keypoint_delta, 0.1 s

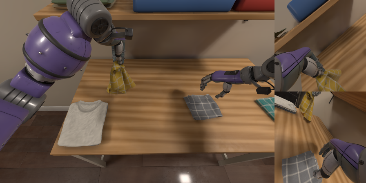R 342 414 328, -1 100 1, -71 -2 70, 54, tips 15 12 124, 21 82 125, 4 82 125, -12 82 121. L -66 278 380, 1 100 2, -16 2 -99, 0, tips 13 -41 125, 21 -45 124, 4 -53 126, -12 -47 122. Base. Head 0 52. Camera 1316, 0 78 62, 100 0 0

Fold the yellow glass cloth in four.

R500500500497500503503500497t500499500i500501500m500500499r500499501 L506476493499500499499500499t506470486i498514493m500510495r500500500 B500500500
